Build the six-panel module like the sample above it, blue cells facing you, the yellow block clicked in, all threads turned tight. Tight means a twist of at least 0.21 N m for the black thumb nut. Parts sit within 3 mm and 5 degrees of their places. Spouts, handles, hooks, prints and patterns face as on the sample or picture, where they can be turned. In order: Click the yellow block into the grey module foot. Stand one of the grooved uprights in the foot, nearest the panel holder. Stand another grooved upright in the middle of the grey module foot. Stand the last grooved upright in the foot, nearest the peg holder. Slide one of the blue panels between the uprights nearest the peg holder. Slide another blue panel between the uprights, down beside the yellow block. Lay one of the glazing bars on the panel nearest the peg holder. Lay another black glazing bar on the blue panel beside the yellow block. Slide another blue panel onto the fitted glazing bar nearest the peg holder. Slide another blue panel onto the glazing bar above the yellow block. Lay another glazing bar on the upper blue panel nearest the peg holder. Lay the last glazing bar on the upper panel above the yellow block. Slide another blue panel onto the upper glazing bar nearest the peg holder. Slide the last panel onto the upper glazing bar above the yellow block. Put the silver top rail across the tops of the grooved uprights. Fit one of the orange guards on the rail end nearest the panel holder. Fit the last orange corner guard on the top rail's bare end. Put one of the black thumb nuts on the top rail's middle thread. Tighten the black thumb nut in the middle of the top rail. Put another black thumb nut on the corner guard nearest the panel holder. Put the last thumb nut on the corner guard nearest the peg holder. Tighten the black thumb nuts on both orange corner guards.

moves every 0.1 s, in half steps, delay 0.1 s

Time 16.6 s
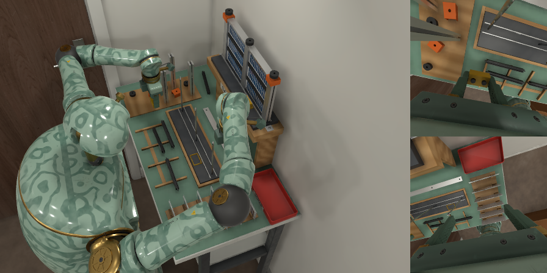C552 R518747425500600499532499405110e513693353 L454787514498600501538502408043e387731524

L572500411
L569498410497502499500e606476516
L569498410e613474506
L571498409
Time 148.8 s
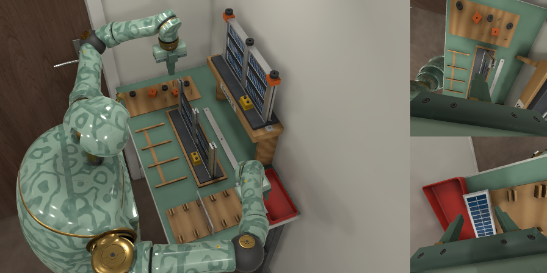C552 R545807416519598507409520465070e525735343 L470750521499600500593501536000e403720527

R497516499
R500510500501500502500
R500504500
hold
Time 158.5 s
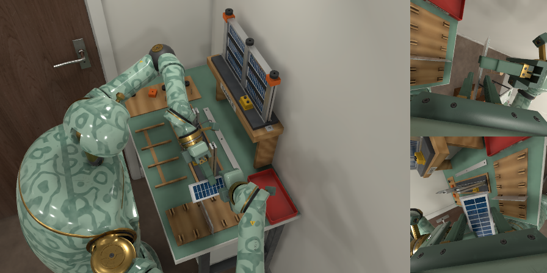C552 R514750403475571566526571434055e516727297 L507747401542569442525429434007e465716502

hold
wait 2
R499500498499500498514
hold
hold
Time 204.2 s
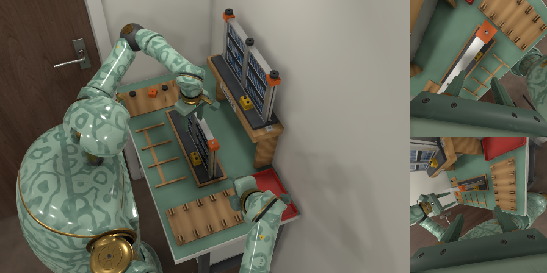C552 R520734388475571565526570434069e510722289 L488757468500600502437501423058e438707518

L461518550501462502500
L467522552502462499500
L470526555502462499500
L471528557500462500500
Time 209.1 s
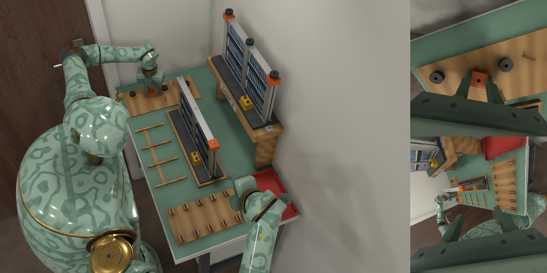C552 R520734388475571565526570434069e510722289 L443813555498600500599502485032e383735523

L499486498502502499500
L502462495502508499500
L505450491500518500500
L509456487500530500500
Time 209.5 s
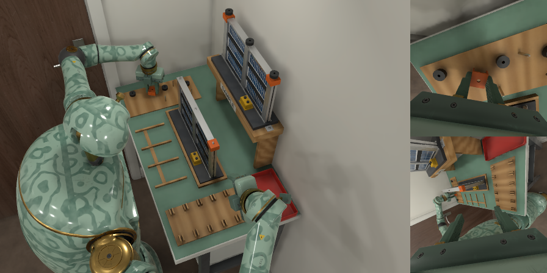C552 R520734388475571565526570434069e510722289 L443808554499600501598501480032e381735522

L510466484500538500500
L510468484500540500500
L510466484500538500500
L510466484502538499500
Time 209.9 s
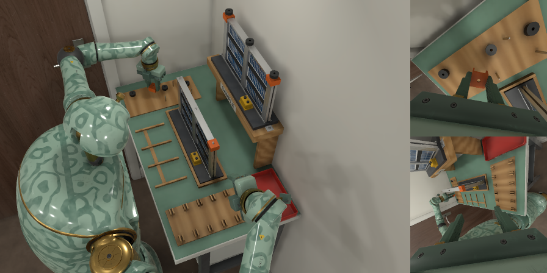C552 R520734388475571565526570434069e510722289 L446800551499600501588501452032e380734522

L512466483502540499500
L512466483501540497500
L512466483501538497500
L510466484502538499500
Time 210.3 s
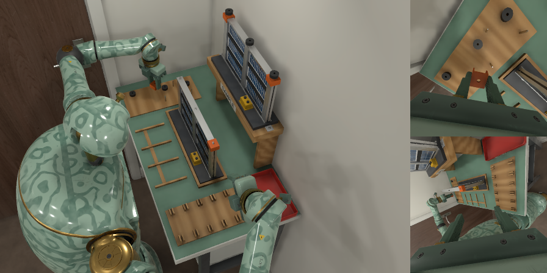C552 R520734388475571565526570434069e510722289 L448792548501600502571501429032e380733522

L510466484500540500500
L512466483500540500500
L512466483502538499500e504502500
L510466484502538499500e504502500
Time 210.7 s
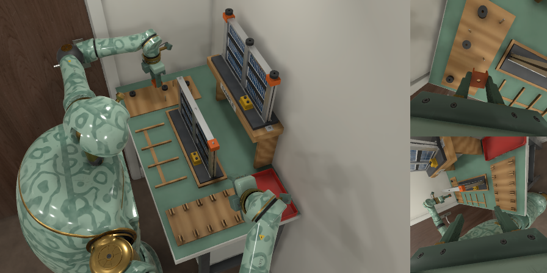C552 R520734388475571565526570434069e510722289 L451785544502600502547501412032e381733522

L510466484502538499500e505498502
L512466483502540499500e508494503
L510468482502538499500e508496503
L512466483502538499500
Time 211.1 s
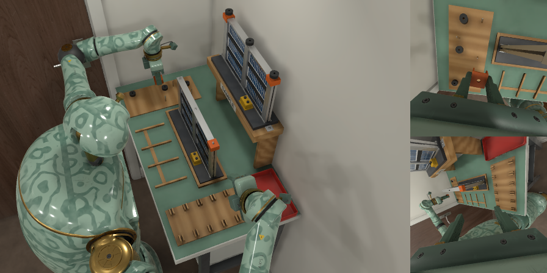C552 R520734388475571565526570434069e510722289 L454778541503600503521502402032e382732523

L512464483504540500500
L510466484504540500500
L510466484502538499500
L512466483502538499500
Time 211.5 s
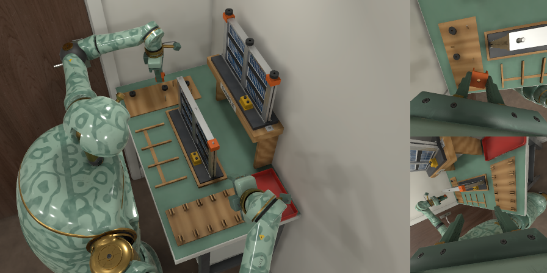C552 R520734388475571565526570434069e510722289 L456771538505600504492504400032e384731524

L512466483502540499500
L512466483503540501500
L510466484504538500500
L512468483504538500500
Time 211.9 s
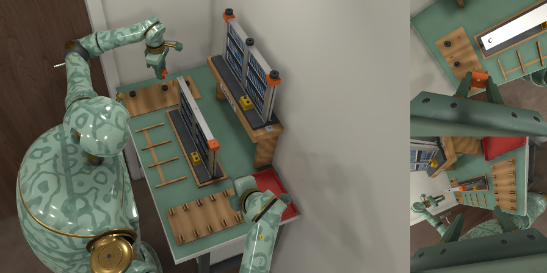C552 R520734388475571565526570434069e510722289 L459764534506600504464506407032e387729525

L515470485502538499500
L518472486502538499500
L521478488504538500500
L524482489504540500500
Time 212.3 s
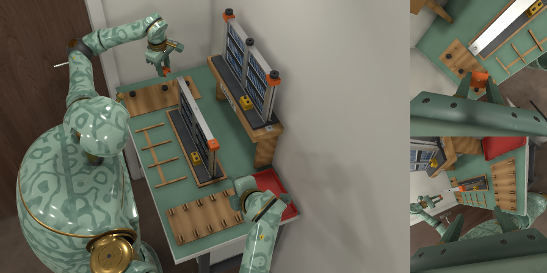C552 R520734388475571565526570434069e510722289 L463758531507600505439508421032e391728526

L528488490504540500500
L531492491504538500500
L533494492504538500500
L536496493504538498500
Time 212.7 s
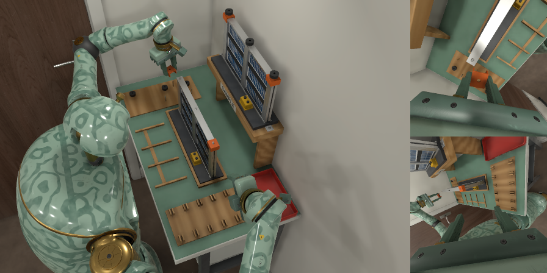C552 R520734388475571565526570434069e510722289 L469757530508600505421509439032e396726526

L537504494504536498500
L532512494504534500500
L523512496502524499500e514492502
L511506500502510499500
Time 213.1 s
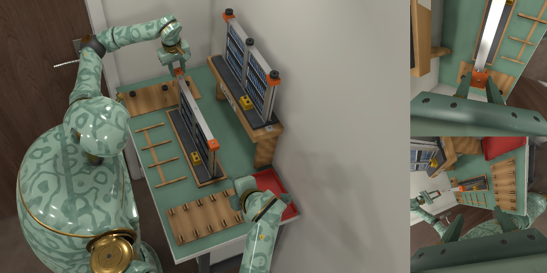C552 R520734388475571565526570434069e510721289 L477758529509599505408510463032e402725527

hold
hold
hold
L499498498
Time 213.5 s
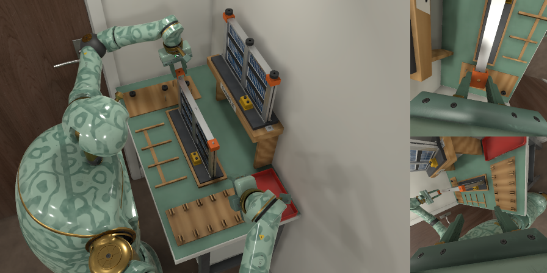C552 R520734388475571565526570434069e510721288 L477759529510599506408511464032e402724527

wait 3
L498506501
L497512499
L497518499
L498520501498502501500
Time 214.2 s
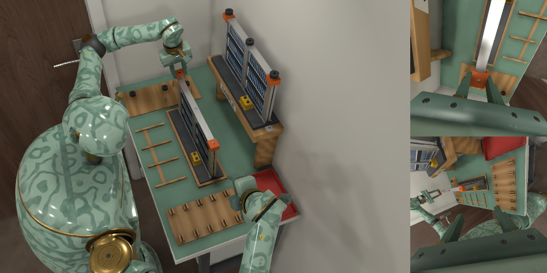C552 R520734388475571565526570434069e510721288 L477760528510599506407511464032e402725527

L498514501
L500508500499500498500
L500506500
L501504502501500502500
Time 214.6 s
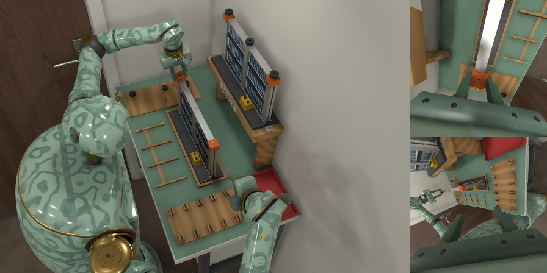C552 R520734388475571565526570434069e510721288 L477763529510599505407511464032e401726527

L502504499496500511500
L501502497493500519500
L499504498494500516500
L499504498497500508500
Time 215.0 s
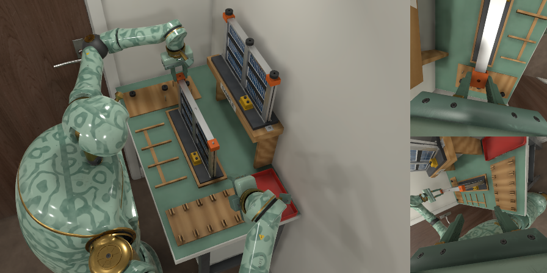C552 R520734388475571565526570434069e510721288 L477764528501600502407502464032e406725527

L497504499499500503500
hold
hold
hold
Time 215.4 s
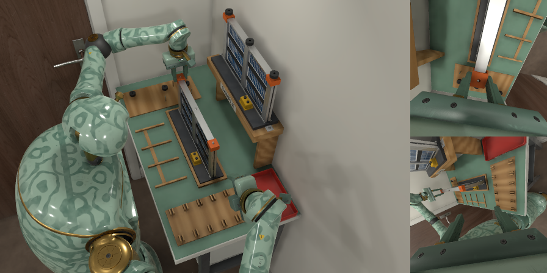C552 R520734388475571565526570434069e510721288 L477765528499600501407499464032e407725527

hold
L500502500
L500508500
L500510500
L500514500
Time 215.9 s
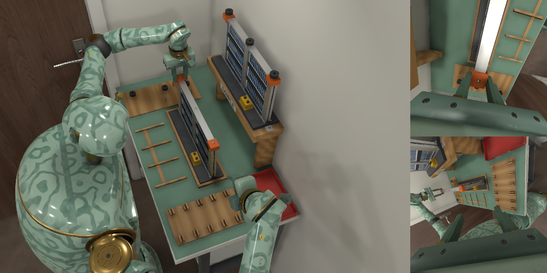C552 R520734388475571565526570434069e510721288 L477765528499600501407500464032e407725527

L500516500
hold
hold
L500508500
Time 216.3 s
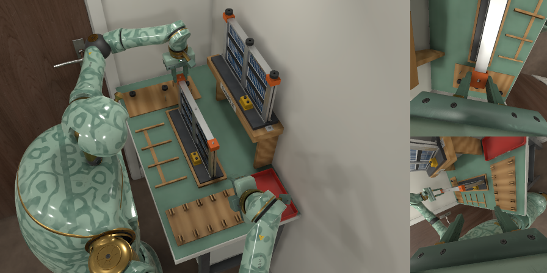C552 R519734388475571565526570434069e510721288 L477766528499600502407500464032e407725527

L500504500
L500498500
L499494498
hold
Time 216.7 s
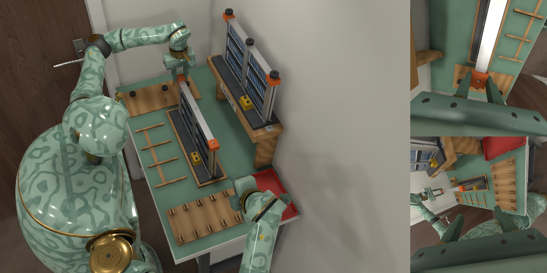C552 R520734388475571565526570434069e510721288 L477765529499600501407499464032e407725527

hold
hold
L498498501
L498500501
L498506501
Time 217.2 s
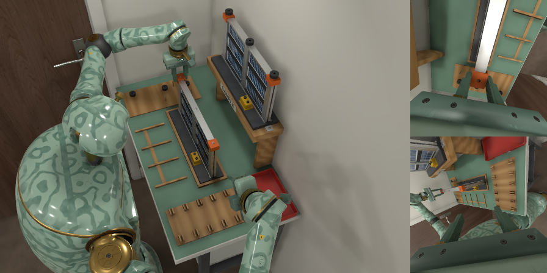C552 R520734388475571565526570434069e510721288 L477765529499600501407499464032e407725527

L500510500497500499500
L500510500495500498500
L500506500495500498500
L499504498
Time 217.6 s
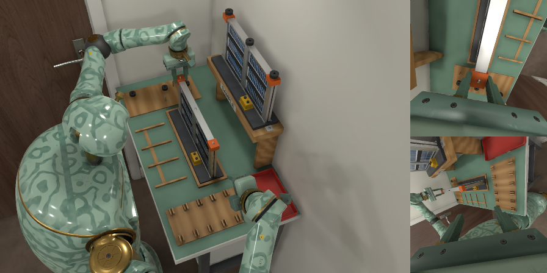C552 R520734388475571565526570434069e510721288 L477767529500600498407499464032e406725527

L499500498499500498500
hold
hold
L500500500
